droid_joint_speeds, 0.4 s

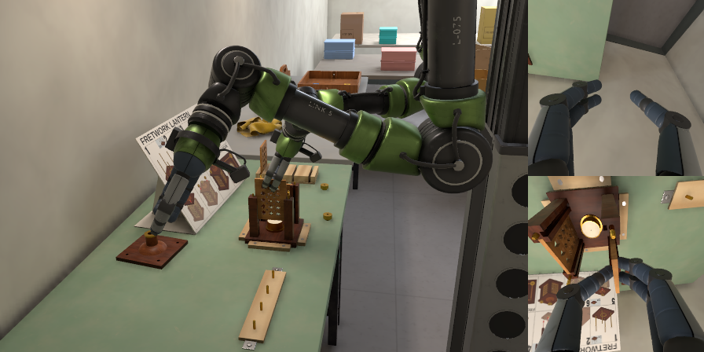R joints -29 -20 111 -42 -90 -55, 393 -154 947, 40 7 -91, -4 100 6, 1, tips 0 -10 145, 12 8 147, -12 8 147. L joints 6 -13 129 -47 -89 -86, 444 356 1104, 46 17 -87, -20 98 9, 40, tips 0 29 145, 12 -28 146, -12 -28 146. Torso joints 810. Base. Camera 135 976 1441, 22 -90 -38, -97 -23 -3

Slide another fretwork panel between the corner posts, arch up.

[0.00, 0.05, -0.31, -0.01, 0.17, 0.16, 1.00, 0.000, 0.000, 0.000, 0.000, 0.000, 0.000, 0.000, 0.000, 0.000, 0.00, 0.00, 0.00, 0.00, 0.00, 0.00, 0.68, 0.000, 0.000, 0.000, 0.000, 0.000, 0.000, 0.000, 0.000, 0.000, 0.000, 0.000, 0.000, 0.000]
